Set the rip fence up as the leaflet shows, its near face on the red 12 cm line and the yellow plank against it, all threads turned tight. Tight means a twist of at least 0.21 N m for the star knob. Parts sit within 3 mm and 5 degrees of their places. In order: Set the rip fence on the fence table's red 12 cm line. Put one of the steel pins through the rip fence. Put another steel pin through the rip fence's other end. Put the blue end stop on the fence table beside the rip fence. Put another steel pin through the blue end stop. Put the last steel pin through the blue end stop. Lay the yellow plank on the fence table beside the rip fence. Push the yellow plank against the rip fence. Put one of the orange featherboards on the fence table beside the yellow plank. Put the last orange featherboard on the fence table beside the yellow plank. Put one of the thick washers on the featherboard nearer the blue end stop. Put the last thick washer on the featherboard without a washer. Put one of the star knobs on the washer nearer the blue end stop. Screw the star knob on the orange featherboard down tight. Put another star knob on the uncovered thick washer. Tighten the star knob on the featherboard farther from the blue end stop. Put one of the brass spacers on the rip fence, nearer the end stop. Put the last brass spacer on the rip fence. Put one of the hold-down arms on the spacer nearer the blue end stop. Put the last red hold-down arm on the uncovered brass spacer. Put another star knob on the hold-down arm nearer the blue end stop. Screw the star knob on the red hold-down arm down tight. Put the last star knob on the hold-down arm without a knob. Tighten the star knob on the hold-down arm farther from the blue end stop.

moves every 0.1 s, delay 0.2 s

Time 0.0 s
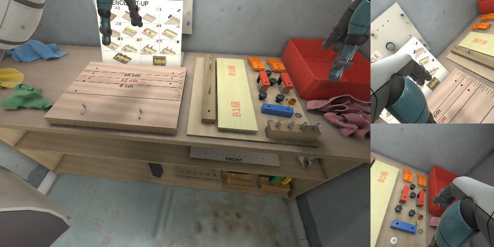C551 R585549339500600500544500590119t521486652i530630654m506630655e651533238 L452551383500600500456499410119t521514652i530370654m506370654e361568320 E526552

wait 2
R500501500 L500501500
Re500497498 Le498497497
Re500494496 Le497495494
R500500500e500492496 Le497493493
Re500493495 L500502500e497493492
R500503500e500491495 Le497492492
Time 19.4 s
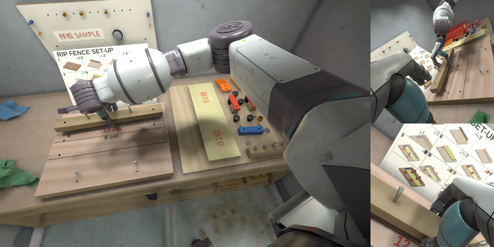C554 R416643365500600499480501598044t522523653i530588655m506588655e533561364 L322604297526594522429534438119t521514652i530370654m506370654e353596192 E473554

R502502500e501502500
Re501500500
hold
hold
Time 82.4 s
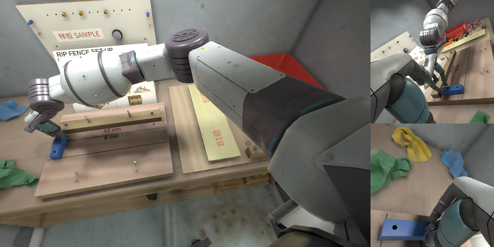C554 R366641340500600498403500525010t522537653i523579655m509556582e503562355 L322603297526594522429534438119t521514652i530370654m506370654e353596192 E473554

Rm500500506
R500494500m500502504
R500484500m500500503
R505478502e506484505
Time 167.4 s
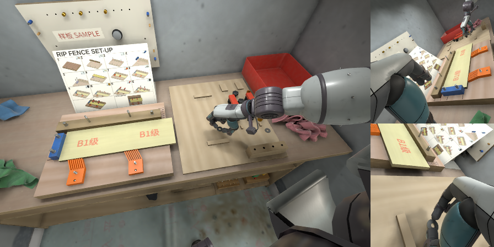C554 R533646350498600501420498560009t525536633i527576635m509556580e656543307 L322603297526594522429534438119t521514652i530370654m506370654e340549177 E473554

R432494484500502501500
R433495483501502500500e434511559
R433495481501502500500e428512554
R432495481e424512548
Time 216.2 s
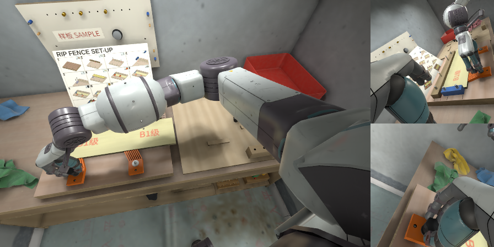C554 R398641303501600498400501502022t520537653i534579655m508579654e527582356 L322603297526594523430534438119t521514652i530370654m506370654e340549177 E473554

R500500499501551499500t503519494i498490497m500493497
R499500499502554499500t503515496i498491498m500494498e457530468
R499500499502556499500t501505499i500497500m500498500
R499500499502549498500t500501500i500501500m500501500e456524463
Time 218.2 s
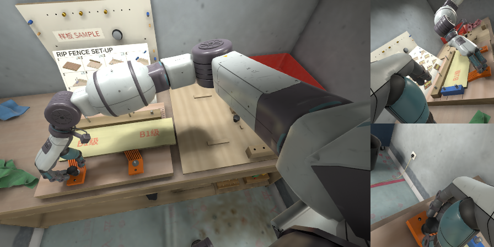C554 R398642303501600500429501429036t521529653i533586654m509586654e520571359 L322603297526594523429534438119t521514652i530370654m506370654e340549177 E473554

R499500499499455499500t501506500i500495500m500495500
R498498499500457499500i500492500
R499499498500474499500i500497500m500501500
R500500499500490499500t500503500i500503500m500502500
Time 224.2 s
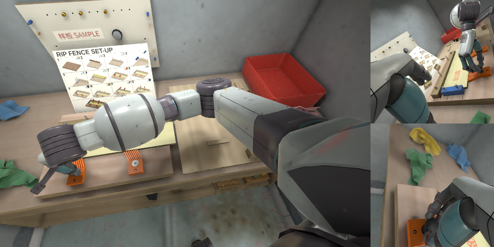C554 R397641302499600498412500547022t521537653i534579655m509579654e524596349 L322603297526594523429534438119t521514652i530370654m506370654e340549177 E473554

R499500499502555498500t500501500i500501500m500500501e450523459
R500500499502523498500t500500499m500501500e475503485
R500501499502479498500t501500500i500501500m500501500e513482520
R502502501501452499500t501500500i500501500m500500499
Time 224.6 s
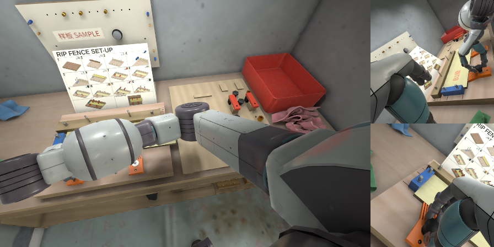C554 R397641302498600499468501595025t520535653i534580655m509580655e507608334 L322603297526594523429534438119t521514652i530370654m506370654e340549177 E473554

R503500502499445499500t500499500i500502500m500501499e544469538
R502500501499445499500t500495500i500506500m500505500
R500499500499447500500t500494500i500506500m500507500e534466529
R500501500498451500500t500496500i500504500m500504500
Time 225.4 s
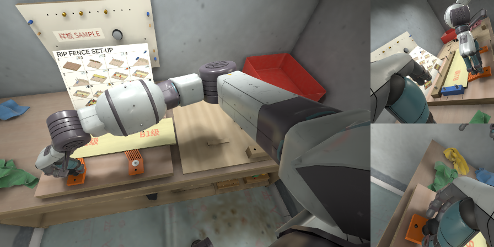C554 R398642302501600501400501496038t521529653i534587655m509587654e526585355 L322603297526594523430534438119t521514652i530370654m506370654e340549177 E473554

R498499502498466500500
R498500501498466499500t500503500i500496500m500498500
R499500500499465499500t500506500i500494500m500495500
R499500499499464500500t500505500i500494499e477517487
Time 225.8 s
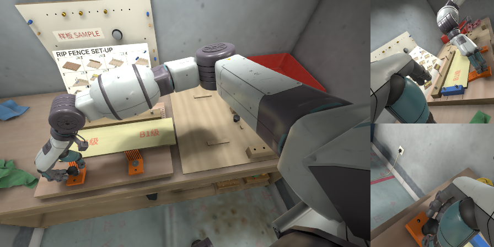C554 R398641303500600501419500441037t521529653i534586655m509586654e523573359 L322603297526594523429534438119t521514652i530370654m506370654e340549177 E473554

R499500500499461499500t500504500i500494499m500496500e473532479
R500500500499455499500t500501500i500499500m500496500
R499500499500459499500t500499500m500496500
R499499500500494499500t501508498i499497499m500497499
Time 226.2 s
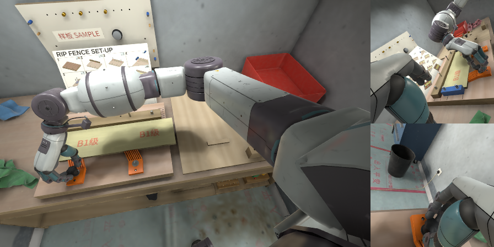C554 R397641303500600500455500411026t521534653i534580654m509582654e514580354 L322603297526594523429534438119t521514652i530370654m506370654e340549177 E473554

R501500500500531498500t502522493i498489496m500492496
R503500500500544499500t504535488i497483495m499487494
R503499500500543501500t505536487i497482494m499486494
R502499499500540501500t507535487i497481494e531494511
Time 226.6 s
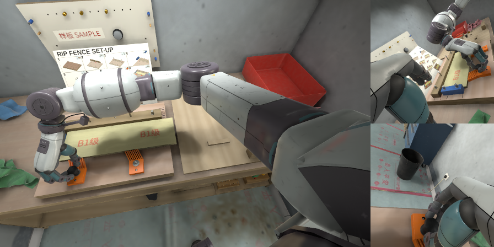C554 R398642303501600500457501410022t520536652i534580654m509578653e512583352 L322603297526594523430535438119t521514652i530370654m506370654e341549177 E473554

R501500498500538500500t507533488e524489511
R501500498500536500500t507530489i498482494m500487494
R502500498500536500500t507527490i498484495m500489495
R502500498500537500500t507525492i498486496m499490496
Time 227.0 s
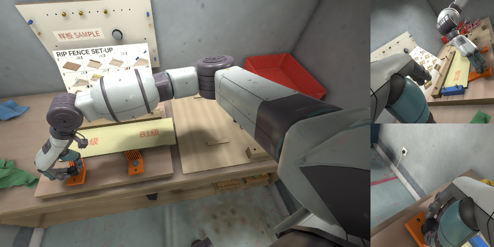C554 R398642303501600500414501448021t519537653i534579654m509578653e524581356 L322603297526594523430534438119t521514652i530370654m506370654e340549177 E473554

R501500498500538501500t507523493i497487496m499490496
R501500497501540501500t506521494i497487496m499491497
R500500497501545500500t506520494m500492497
R499501498501549499500i498487496e476533475
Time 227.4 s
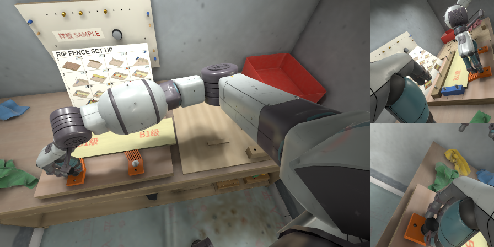C554 R398641303500600499400500501022t519537653i534580655m508578653e528587355 L322603297526594523430534438119t521514652i530370654m506370654e340549176 E473554

R499500498501553499500
R499500498502555499500t504516496i499490497m500494498e456530465
R498500498502556499500t501505499i499497499m500498499
R498500498502553499500t499500500i500501500m500501500e451520461
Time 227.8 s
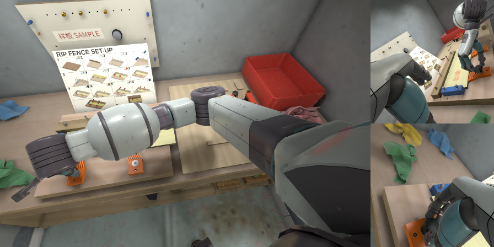C554 R397642303499600498427501568022t520537653i534580655m509578653e519601345 L322603297526594523429534438119t521514652i530370654m506370654e340549177 E473554

R499500498502534499500
Rt501500500i500501500m500501500
R501501499501502498500i500502500
Rt502497500i500504500m500502500e496497501
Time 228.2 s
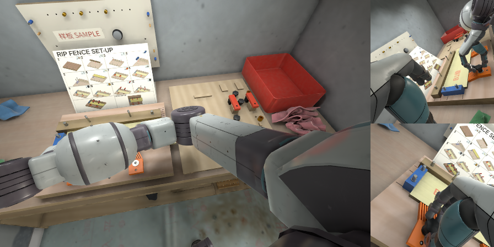C553 R397641303498600499477500597025t518535653i534581655m509580654e504610331 L322603297526594523429534438119t521514652i530370654m506370654e340549177 E473554

Rt502494500i500505500m500506500
Rt502495500m500507500
Rm500503500
Rt501500500
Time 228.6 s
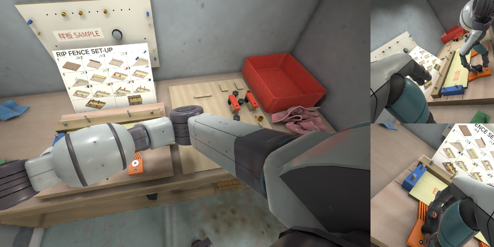C554 R397641302500600500479500598034t520531653i534585655m509585654e502609331 L322603297526594523429534438119t521514652i530370654m506370654e340549177 E473554

hold
R501500501
hold
hold
hold
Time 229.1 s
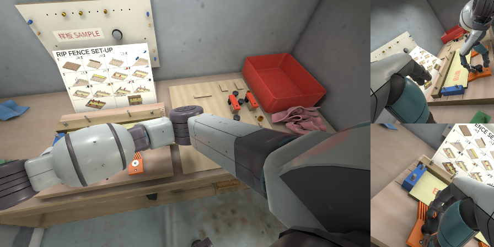C554 R397641302500600500479500598036t521530653i534586655m509586654e502609331 L322603297526594523429534438119t521514652i530370654m506370654e340549177 E473554

R499500500499477500500
R499500500499454500500e537476537
R501499502499445501500
R502499502499445501500e545468538
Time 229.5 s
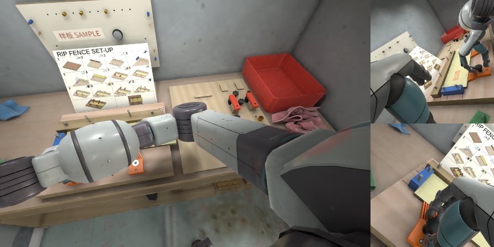C553 R397642302500600500466500594036t521530653i534586655m509586654e505608334 L322603297526594523430534438119t521514652i530370654m506370654e341549177 E473554

R502500501499446501500
R500498501498448501500e532465528
R500500501498453500500
R500499501498458501500
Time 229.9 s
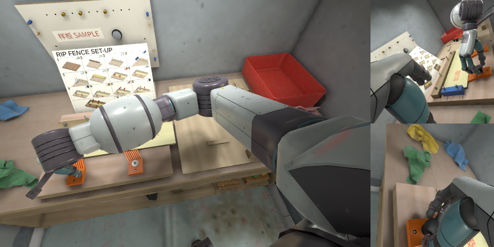C554 R397642302501600501405501532036t521530653i534586655m509586654e521594349 L322603297526594523429534438119t521514652i530370654m506370654e340549176 E473554

R500500501498460500500e502469514
R500499502498463500500e494463513
R499498502498466500500
R499499502498467500500i500499500m500501500
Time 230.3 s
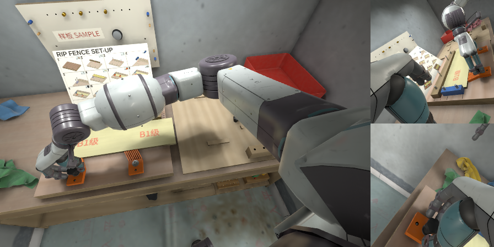C554 R398642302501600501405501470036t521530653i534586655m509586654e526580357 L322603297526594523429534438119t521514652i530370654m506370654e340549177 E473554

R500500501498465500500t500504500i500496500m500497501
R499500500499464500500t500505500i500495500m500494500
R499499500499464500500t500505500i500495500m500495500e476522485
R499500500500460499500t500504500i499495500m500495500e470532478
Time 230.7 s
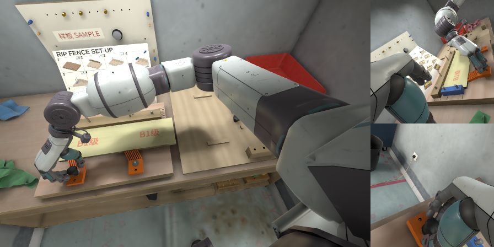C554 R398642303500600500431500428032t521532653i534584655m509585655e521574358 L322603297526594523429534438119t521514652i530370654m506370654e340549177 E473554

R500501500500453499500t500499500i499499500m500499500
R500500499500468499500t501512497i499493498m500494498
R499499500500508499500t502526491i498487496m500489495
R501500500500538499500t503535486i498483494m499485493
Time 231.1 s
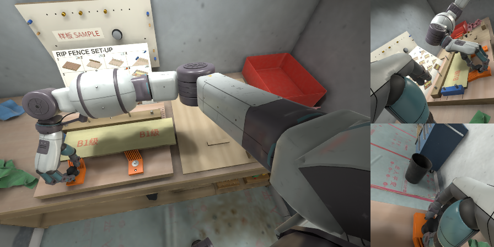C554 R397642303500600500478500403026t522535653i534581655m509580655e508582350 L322603297526594522429534438119t521514652i530370654m506370654e340549176 E473554

R502499500500545500500t503534487m499487494
R502499499500542500500i497483494m499486494e534499511
R500499499500539500500e528489512
R500499499500537501500t505530489i498484495m500486495
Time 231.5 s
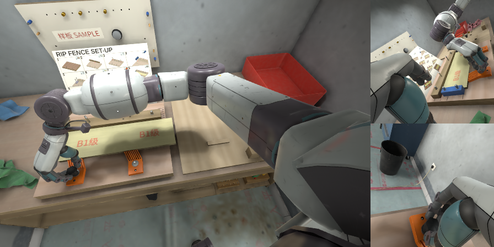C554 R397642303501600500440501420021t520538652i534579654m508578653e516584352 L322603297526594523429534438119t521514652i530370654m506370654e340549176 E473554

R501500499500536501500t504529490i498485495m500488495
R501500499500536501500t504526491i498487496m500489496
R501500499500537500500t504525492m500490496
R500500498501538500500t504523492i498488496
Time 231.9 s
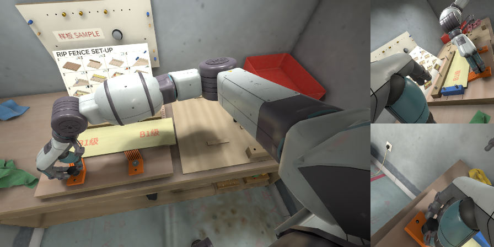C554 R398642303501600499407501464021t520537653i534579654m508578654e526582356 L322603297526594523430534438119t521514652i530370654m506370654e340549177 E473554

R500500498501541500500t504523493e493526486
R500500499501546500500t504523493i498488497
R500500499501551500500
R499500498501554499500e463532469
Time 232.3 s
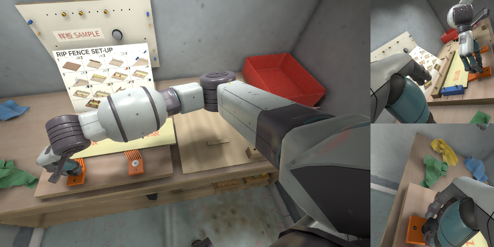C554 R398642302500600498402501522021t521537653i534579654m509578654e527592352 L322603297526594523429534438119t521514652i530370654m506370654e340549177 E473554

R499500498502555499500t502515496i499493498m500494498
R499500499502556498500t500503500i500499500m500499500e450526459
R499500499502539498500t501500500i500501500m500501500e462513472
R499500499502496499500t501500500i500501500
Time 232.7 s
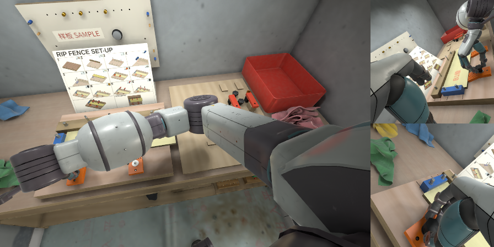C554 R397642302498600498448501585022t521536653i534579655m509578654e514606339 L322603297526594523429534438119t521514652i530370654m506370654e340549177 E473554

R500500500501460499500t501500499i500502499m500500499e529475532
R503500501500446499500t500499500i500502500m500500499
R503500501500445500500t500497499i500504500m500503499e542467536
R501501500499446500500t500495499i500505500m500506500
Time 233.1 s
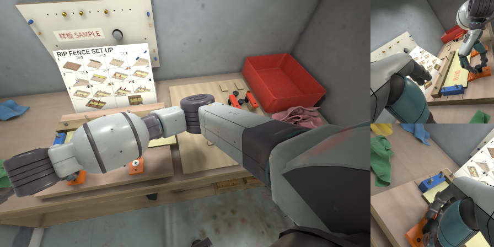C554 R397642302500600500435500576026t521534653i534581654m508580654e511605339 L322603297526594523430534438119t521514652i530370654m506370654e340549177 E473554

R500499500498449500500t500496500i499504500m500506501
R500500501498454500500t500498501m500503501e517467521
R500500502498459500500
R500499502498461500500e498465514
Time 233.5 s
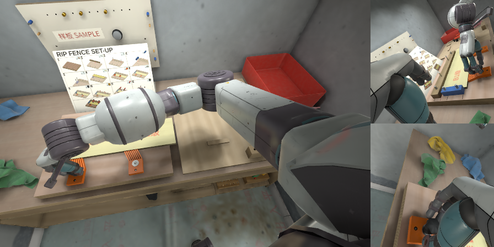C554 R398642302501600501402501518036t521530652i534585654m509586654e525591352 L322603297526594523429534438119t521514652i530370654m506370654e340549177 E473554

R500499502498464500500e492467511
R499499502499466500500
R499500501499466500500t500502500i500499500
R499499501498464500500t500506500i500495500m501496500
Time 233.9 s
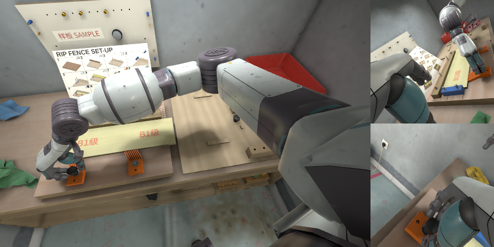C554 R398642302501600501410501456037t521529653i533586655m509587654e525576358 L322603297526594523429534438119t521514652i530370654m506370654e340549176 E473554

R499499500499463499500m501492500e477512489
R499500500499462499500t500505500i500495500m500496500e472519484
R499500500499457499500t500504500i500501500m500501500
R499500499500453499500t500504499i500498499m500498499
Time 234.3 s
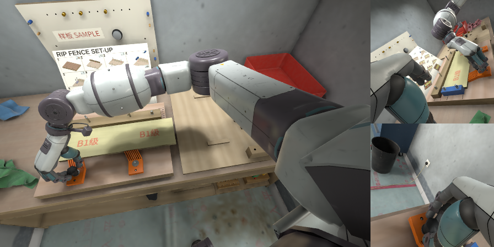C554 R398642303500600501445501417027t521535653i533582655m509582654e518576356 L322603297526594522429534438119t521514652i530370654m506370654e340549176 E473554

R499500499500479499500t502517495i499490497m499490497
R500500499500519499500t503530489i498483495m499483494e515500506
R502500499500541499500t503536485i498482494m499484493
R502499500500543500500i497483495m499486494
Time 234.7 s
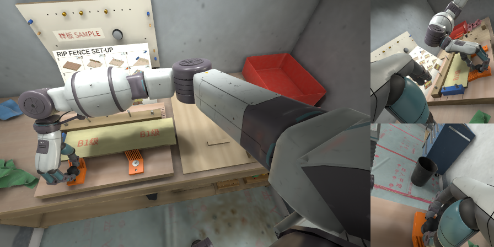C554 R398642303500600500486500401024t522536653i534581654m509580654e506579351 L322603297526594523430534438119t521514652i530370654m506370654e341549177 E473554

R501499499500540501500t505535486m499485494e532496512
R500499499500537501500t506533487e525485513
R500500499500535501500t505531488i498484495m500485494
R501500499500534500500t505529489i498485495m500487495
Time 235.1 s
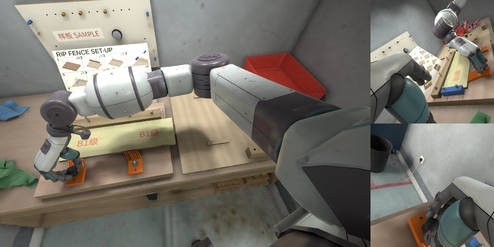C554 R397642303501600500428501431021t520538653i534580654m508579653e519579356 L322603297526594523429534438119t521514652i530370654m506370654e340549176 E473554

R501500499500534500500t504525491i498487496m500489496
R501500499500535500500t504524492i498488497m500490496
R500500499501537500500t504522493i498489497
R500500499501539500500
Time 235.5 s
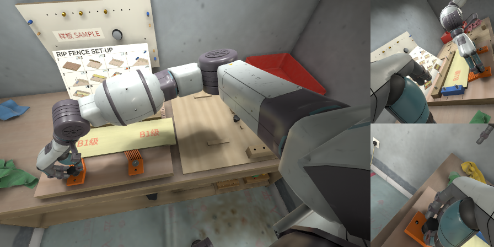C554 R398642303501600499403501475021t521538653i534579654m508579654e526577358 L322603297526594523430534438119t521514652i530370654m506370654e340549177 E473554

R500500499501543500500t503521494i498489497m500491497e487530483
R499500499501547500500
R499500499501552499500t503521493e465531473
R499500499502555499500t503517495i499493498m500493498
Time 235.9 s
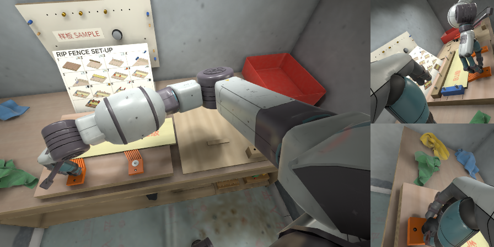C554 R398642302500600498404501527022t521537653i534580654m509579654e525589353 L322603297526594523429534438119t521514652i530370654m506370654e340549177 E473554

R499500499502556498500t501506498i500498499m500498499e451529461
R499500499502549498500t500501500i500501500m500501500
R499500499502510498500t501500500i500501500m500501500e487503492
R500500500501468499500t501500500i500502500m500501500
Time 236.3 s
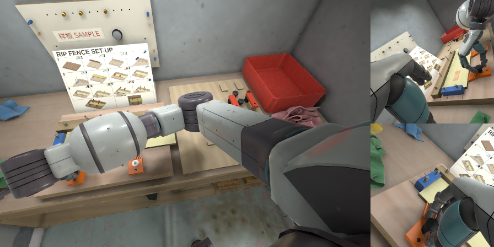C554 R397642302499600498460501591023t520536653i534579654m509579654e510603340 L322603297526594523429534438119t521514652i530370654m506370654e340549177 E473554

R502500502500448499500i500502500m500500499e540469538
R503500501500445499500t500498499i500504500m500502499
R502500501499446500500t500495499i500505500m500506500e538466531
R501501500498448500500t500495500m500505501
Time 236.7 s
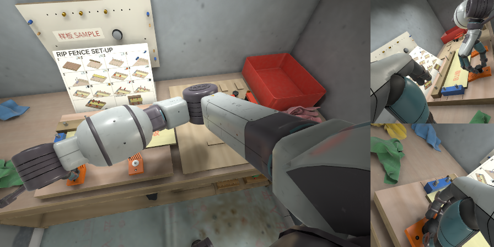C554 R397642302501600500425500566028t521534653i534582654m509581654e513598344 L322603297526594523429534438119t521514652i530370654m506370654e340549176 E473554

R500500501498453500500e521466521
R500500501498458500500t500499500i499500500
R500499502498461500500
R500500502498464500500t500501500e494466511
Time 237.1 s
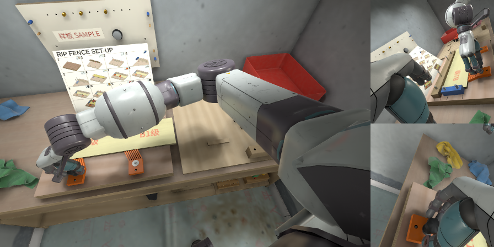C554 R398642302501600501400501507037t521529653i534586654m509586654e525584356 L322603297526594523430534438119t521514652i530370654m506370654e340549177 E473554

R499499502498466500500
R499499502499467500500
R499500501499467500500
R499500500498465500500e482513491
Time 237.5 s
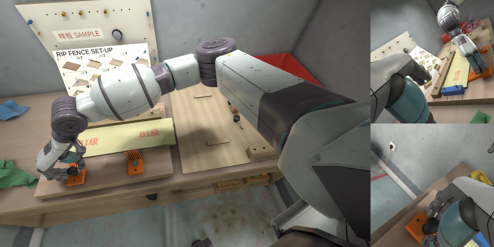C554 R398642303501600501414501449036t521530653i533586654m509586654e523570360 L322603297526594523429534438119t521514652i530370654m506370654e340549177 E473554

R499500499498464499500e478530483
R499500499499461499500t500502500i500499500m500498500e472533478
R499501498500456499500t500505500i500495500m500495500
R498499499500456499500i500492500
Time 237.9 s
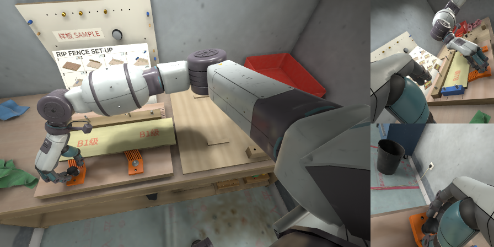C554 R398642303500600500450500413036t521530653i533586654m509586654e517576356 L322603297526594523429534438119t521514652i530370654m506370654e340549177 E473554

R499499498500472499500t500504500i500496500m500495500
R500500499500489499500t500503500i500502500m500499500
R501500500t500499500i500499500
Rt501511497i499492498m500495498
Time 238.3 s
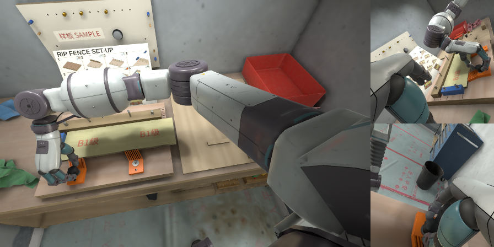C554 R397642303500600500495500400026t521534653i534581655m509581654e503580349 L322604297526594523429534438119t521514652i530370654m506370654e341549177 E473554

Rt502522493i499487496m500489495
hold
R500500500500514500500t503524493i498488497m500489496
R500499500500535500500t503525492i498488497m499488496e533504514
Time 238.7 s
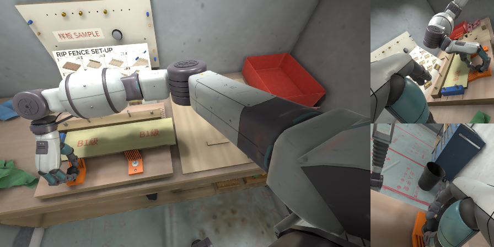C554 R397642303500600500498500400022t521537652i534579654m509580654e502580349 L322603297526594523429534438119t521514652i530370654m506370654e340549177 E473554

R501499500499545501500t502527490i498486496m499488495
R501499500499543501500t503530489i497485495m499486494
R500499500499540501500t504532488i497484495m499485494e533497511
R500499499500538501500e528503507
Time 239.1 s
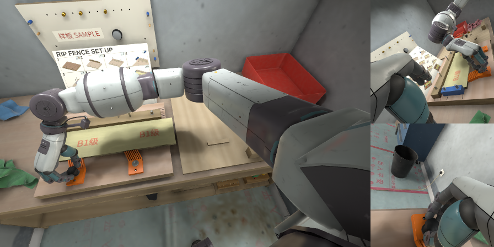C554 R397642303501600500451501413021t521538652i534579654m509580654e513581353 L322603297526594523429534438119t521514652i530370654m506370654e340549176 E473554

R500499499500537501500t504530489m499486494
R500500500500536501500t503529490i498485495m500487495
R500500500500536501500t503526491i498487495m500489495
R500500499501537500500t502524492i498488496m500489496
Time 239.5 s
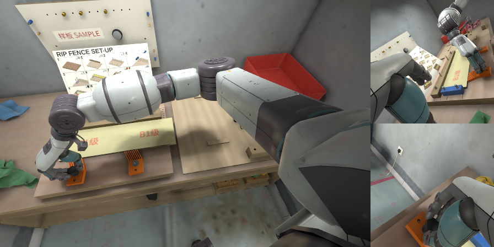C554 R398642303501600499415501447021t522537652i534578654m508579654e525582356 L322603297526594523430534438119t521514652i530370654m506370654e340549177 E473554

R500500499501538500500t502523493m500490496
R499500499501542500500t502522493
R499500500501547500500
R499500500501551500500
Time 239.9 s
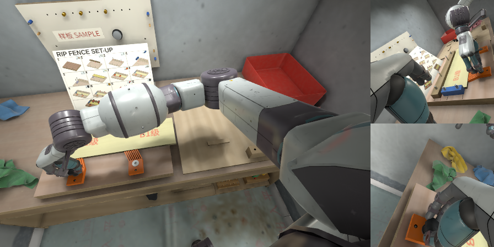C554 R398642302500600499400500507022t521537653i534579654m509579654e528589353 L322603297526594523430534438119t521514652i530370654m506370654e340549177 E473554

R499500499501554500500t503524492
R499500499501555499500t501513496i499493498m500494498e456529462
R500500500502554499500t500501500i500499500m500499500
R500500499502537498500t500499500i500501500m500501500e464508476
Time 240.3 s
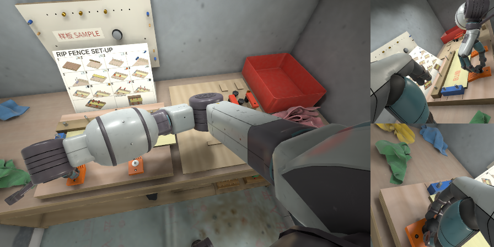C554 R397642302499600498433501574022t521537653i534579654m509579654e518605342 L322603297526594523429534438119t521514652i530370654m506370654e340549177 E473554

R500501499502498498500e496487509
R501501500501464499500t501500500i500501500m500500499
R503500502500450499500t500499500i500502500m500500499e540472538
R503500501499447499500t500496500i500505500m500504500
